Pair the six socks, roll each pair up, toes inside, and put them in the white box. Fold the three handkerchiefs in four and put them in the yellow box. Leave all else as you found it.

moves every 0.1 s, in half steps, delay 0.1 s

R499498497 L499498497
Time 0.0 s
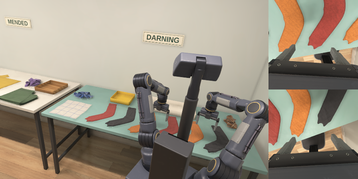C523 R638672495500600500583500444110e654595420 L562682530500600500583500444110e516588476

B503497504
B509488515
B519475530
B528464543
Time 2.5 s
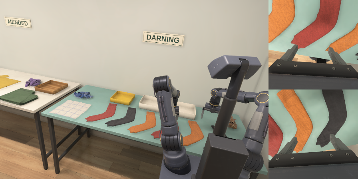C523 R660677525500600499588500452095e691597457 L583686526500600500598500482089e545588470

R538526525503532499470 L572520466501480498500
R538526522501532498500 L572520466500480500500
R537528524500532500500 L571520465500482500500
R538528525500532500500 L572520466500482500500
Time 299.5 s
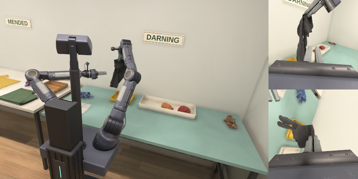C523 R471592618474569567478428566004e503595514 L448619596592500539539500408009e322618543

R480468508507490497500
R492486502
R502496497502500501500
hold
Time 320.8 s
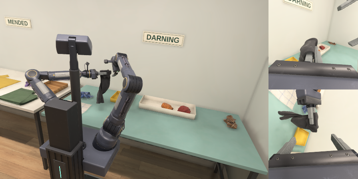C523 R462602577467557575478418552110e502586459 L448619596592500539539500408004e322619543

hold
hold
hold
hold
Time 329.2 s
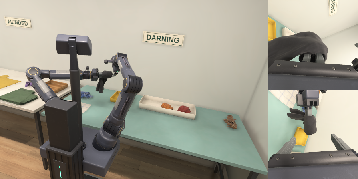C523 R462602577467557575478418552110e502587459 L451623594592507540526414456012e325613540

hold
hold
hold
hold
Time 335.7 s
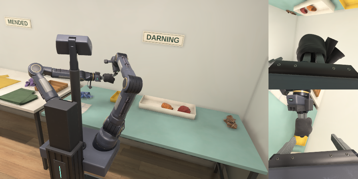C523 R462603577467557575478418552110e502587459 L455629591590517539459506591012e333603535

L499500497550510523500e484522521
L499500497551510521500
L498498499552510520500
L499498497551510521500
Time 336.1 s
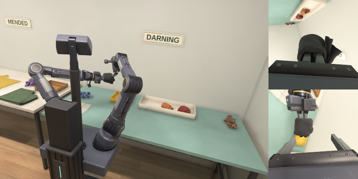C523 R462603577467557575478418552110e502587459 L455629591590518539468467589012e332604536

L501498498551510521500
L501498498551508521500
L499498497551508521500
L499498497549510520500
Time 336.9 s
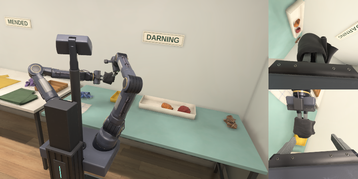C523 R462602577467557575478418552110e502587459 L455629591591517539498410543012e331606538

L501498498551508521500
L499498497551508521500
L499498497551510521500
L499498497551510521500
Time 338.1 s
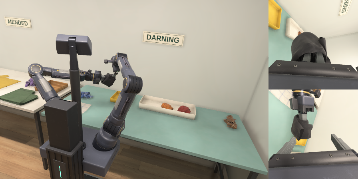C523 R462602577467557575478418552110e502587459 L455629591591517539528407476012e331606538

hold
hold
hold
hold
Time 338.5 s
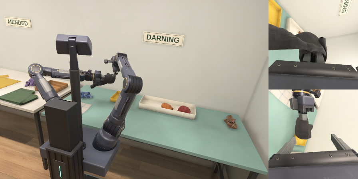C523 R462602577467557575478418552110e502587459 L455629591591517539528407476012e331606538

hold
hold
hold
hold
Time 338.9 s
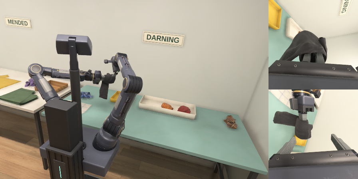C523 R462602577467557575478418552110e502587459 L455629591591517539528407476012e331606538

hold
hold
hold
hold
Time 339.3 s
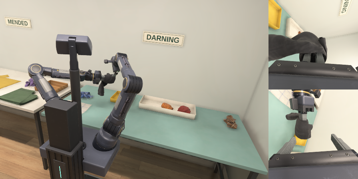C523 R462602577467557575478418552110e502587459 L455629591591517539528407476012e331606538

hold
hold
hold
hold
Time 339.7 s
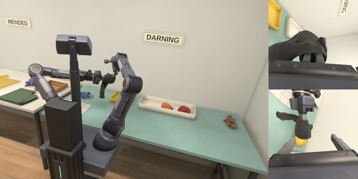C523 R462602577467557575478418552110e502587459 L455629591591517539528407476012e331606538

hold
hold
hold
hold
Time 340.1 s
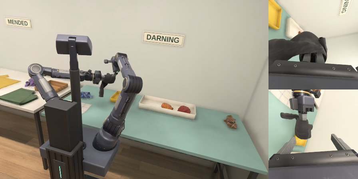C523 R462602577467557575478418552110e502587459 L455629591591517539528407476012e331606538

hold
hold
hold
hold
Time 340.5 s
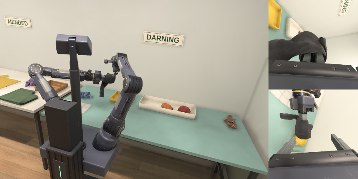C523 R462602577467557575478418552110e502587459 L455629591591517539528407476012e331606538

hold
hold
hold
hold
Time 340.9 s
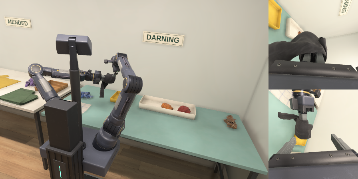C523 R462602577467557575478418552110e502587459 L455629591591517539528407476012e331606538

hold
hold
hold
hold
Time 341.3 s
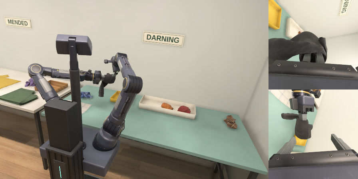C523 R462602577467557575478418552110e502587459 L455629591591517539528407476012e331606538

hold
hold
hold
hold
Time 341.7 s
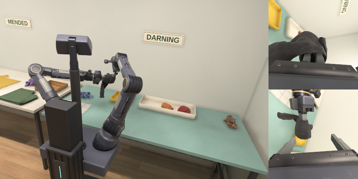C523 R462602577467557575478418552110e502587459 L455629591591517539528407476012e331606538

hold
hold
hold
hold
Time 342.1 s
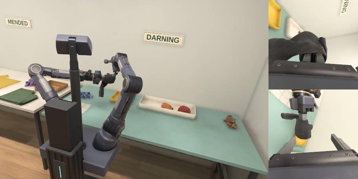C523 R462602577467557575478418552110e502587459 L455629591591517539528407476012e331606538

hold
hold
hold
hold
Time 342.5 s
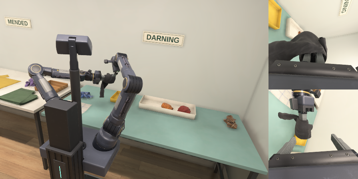C523 R462602577467557575478418552110e502587459 L455629591591517539528407476012e331606538

hold
hold
hold
hold
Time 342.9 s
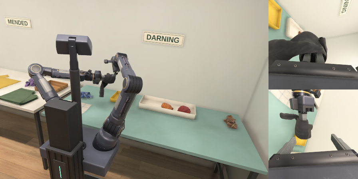C523 R462602577467557575478418552110e502587459 L455629591591517539528407476012e331606538

hold
hold
hold
hold
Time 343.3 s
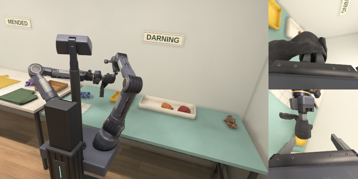C523 R462602577467557575478418552110e502587459 L455629591591517539528407476012e331606538

hold
R503504509487500498500
R507508519474498495500
R509514527466496494500
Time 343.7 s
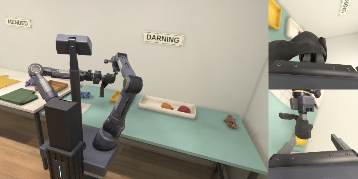C523 R462603577467559574477419554110e503586461 L455629591591517539528407476012e331606538

R509514523467498495500
R506514520467498495500
R505514518467498495500
R505516515466498494500
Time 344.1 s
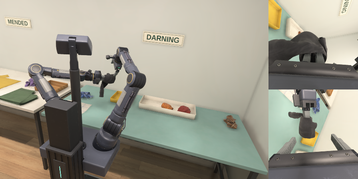C523 R464606583468576557474435571110e508587480 L455629591591517539528407476012e331606538

R504516512467498495500
R499516509467498495500
R497518505468496494500
R493526507477498495500
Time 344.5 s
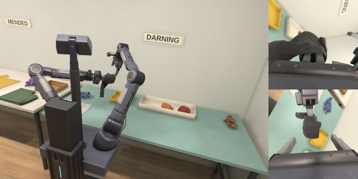C523 R465609586470588536470455584110e507590498 L455629591591517539528407476012e331606538

R489536510485500497500
R486546510
R485550509
R485554512
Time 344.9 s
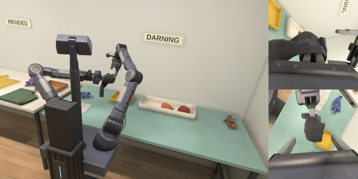C523 R463616588473593524468467589110e505592507 L455629591591517539528407476012e331606537

R484554513
R484554513
R484554513
R483552515
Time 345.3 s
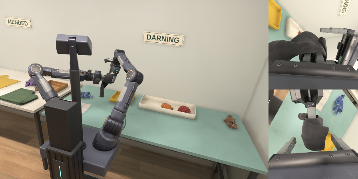C523 R459628591473593524469467589110e506593508 L455629591591517539528407476012e331606537

R484548513
R490530508
R497510501
hold
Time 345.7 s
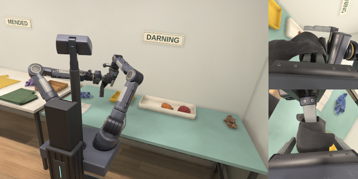C523 R456638594473593524468467589110e506595510 L455629591591517539528407476012e331606537

hold
R499498497500498500460
R499498497500498500460
R499498497500500500460
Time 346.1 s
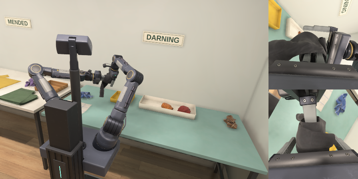C523 R456638594472593524468467589110e506595510 L455629591591517539528407476012e331606537

R501498498
R501498498500500500460
R501500498500500500460
R499500497500500500460
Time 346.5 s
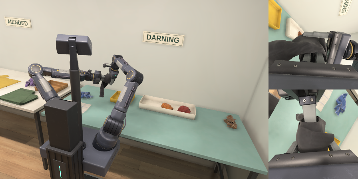C523 R456638594472593524468467589070e506595510 L455629591591517539528407476012e331606537

R499498497500500500490
R499498497500500500490
R501498498500500500490
R502498497500500500490
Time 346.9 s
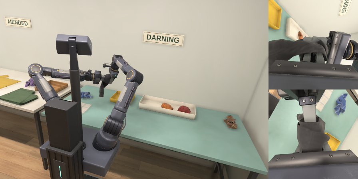C523 R456638594472593524468468589047e506595511 L455629591591517539528407476012e331606537

hold
hold
hold
hold
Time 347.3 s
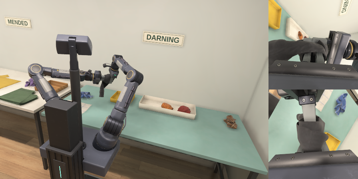C523 R456638594472593524468468589032e506595511 L455629591591517539528407476012e331606537

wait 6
R499500497500500500496
hold
hold
hold
R501498496502500501505
hold
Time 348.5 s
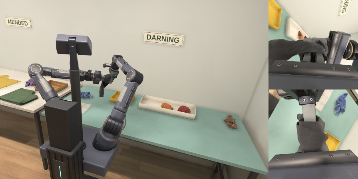C523 R456638595473593524468468589031e506595511 L455629591591517539528407476012e331606537

R501498496500500500500
hold
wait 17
L501498498500498500497
hold
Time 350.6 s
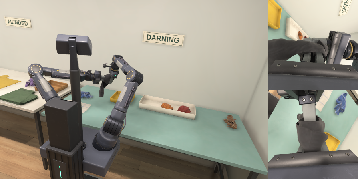C523 R456638594472593524468467589030e506595510 L455629591591517538528407476012e331606537

L501498498502500501497
L500498500502500501505
R498498496500500500505
hold
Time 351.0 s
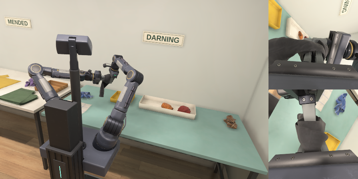C523 R456638595472593525468467589029e506595510 L455629591591518539528407476009e331605537

hold
L501498498501500498490
R498500496
R498500496500498500505 L503496499501500498506
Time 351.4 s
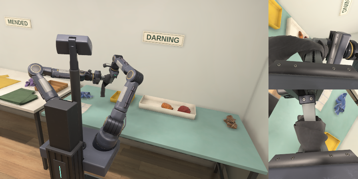C523 R456638595472593525469467589027e506595510 L455629591591518539528407476003e331605537

hold
hold
R499498497500500500500 L499498497500500500500
R499498497500500500505
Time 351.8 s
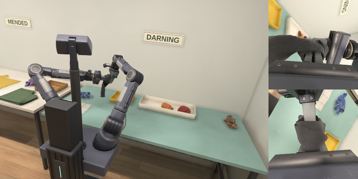C523 R457638595472593525468467589026e506595510 L455629591591517538528407476008e331606537

L501500498
R499498497500500500505
hold
R498496496502500501505
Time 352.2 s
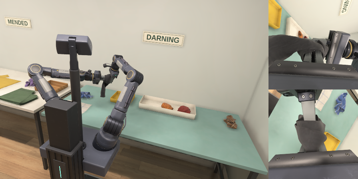C523 R457638595473593525468467589022e506595511 L455629591591517538528407476008e331606537

hold
R499496494500498500504
hold
R498498496500500500504
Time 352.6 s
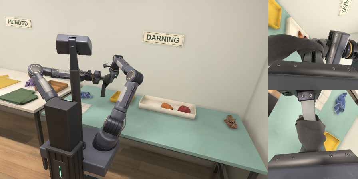C523 R457638595473593525468467589019e507595510 L455629591591517538528407476008e331606537

R499498497
R499498497502500501504
hold
R501498496500498500504
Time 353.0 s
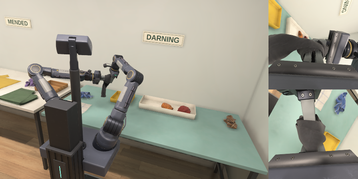C523 R457638595473593525469467589017e507595510 L455629591591517538528407477008e331606537

hold
R502498497
hold
R502498497
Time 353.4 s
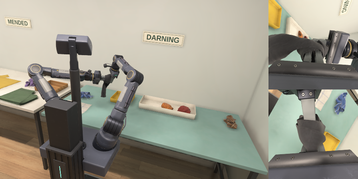C523 R457638595473593525468467589016e507595510 L455629591591517538528407477008e331606537

hold
R503498499
hold
R504498498500500500504
L499498497500500500497
R504498498
